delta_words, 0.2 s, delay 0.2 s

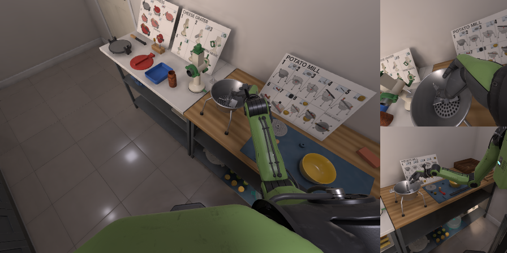R 226 547 540, -46 59 66, 83 3 55, 22, tips 15 21 124, 15 73 126, 7 43 74, -10 40 66. Base. Camera 1633, 0 85 53, 100 0 0

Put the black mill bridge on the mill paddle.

R right 36 up 32 near 57 tipnear 4 cw 2 tipright 7 close 1t500500500i500500500m500500500r500500500 B500500500
